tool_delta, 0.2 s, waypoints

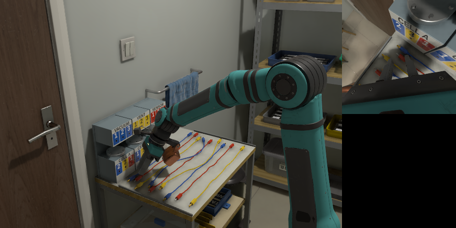R -135 716 1158, -50 86 -14, -26 0 96, 32. Base. Camera 769, -1 39 92, 100 2 0

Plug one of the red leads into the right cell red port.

R498507513500500500500 B500500500
